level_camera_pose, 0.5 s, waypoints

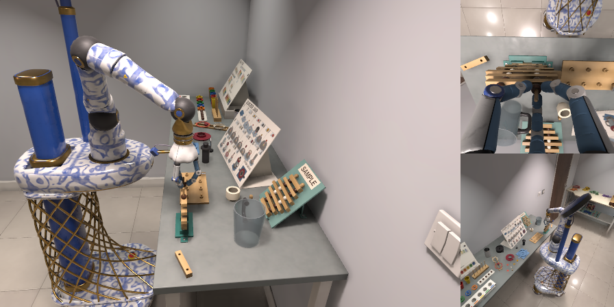R -126 545 853, 0 100 -1, 36 1 93, 16, tips 0 -18 144, 13 8 144, -13 7 145. Base. Camera 701, 2 45 89, 100 -5 0
R469636463500600499536501593016t500500500i500500500m500500500 B500500500

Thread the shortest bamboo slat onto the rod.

R469636463500600499536501593031t500495501i508504502m493504501
